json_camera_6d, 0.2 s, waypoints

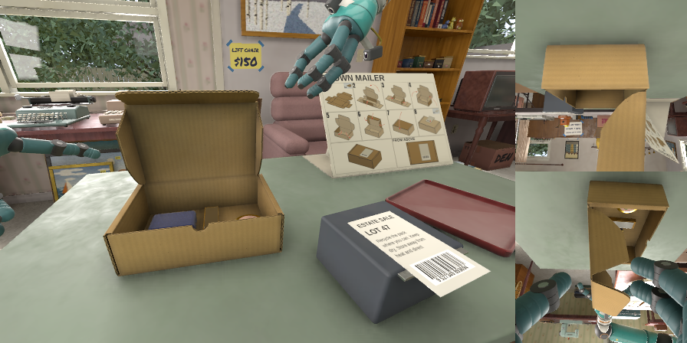R 73 -150 369, -62 76 19, 27 43 -86, 52, tips 0 -35 145, 12 34 147, -12 34 147. L -278 16 323, 80 49 36, -14 -42 90, 126, tips 0 101 127, 12 -101 129, -12 -99 131. Base. Camera 251, 0 -92 -39
{"right": {"position": [0.073, -0.150, 0.369], "rotation": [0.733, 0.485, 0.478, 0.273, 0.434, -0.859], "gripper": 0.052, "thumb": [0.000, -0.035, 0.145], "index": [0.012, 0.034, 0.147], "middle": [-0.012, 0.034, 0.147]}, "left": {"position": [-0.278, 0.016, 0.323], "rotation": [-0.586, 0.765, 0.266, -0.143, -0.421, 0.896], "gripper": 0.126, "thumb": [0.000, 0.101, 0.127], "index": [0.012, -0.101, 0.129], "middle": [-0.012, -0.099, 0.131]}, "base": [0.000, 0.000, 0.000]}

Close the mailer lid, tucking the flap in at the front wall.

{"right": {"position": [0.058, -0.170, 0.357], "rotation": [0.816, 0.438, 0.378, 0.216, 0.375, -0.901], "gripper": 0.060, "thumb": [0.000, -0.039, 0.145], "index": [0.012, 0.038, 0.147], "middle": [-0.012, 0.038, 0.147]}, "left": {"position": [-0.254, 0.050, 0.331], "rotation": [-0.555, 0.801, 0.224, -0.181, -0.379, 0.907], "gripper": 0.126, "thumb": [0.000, 0.097, 0.130], "index": [0.012, -0.098, 0.132], "middle": [-0.012, -0.095, 0.133]}, "base": [0.000, 0.000, 0.000]}
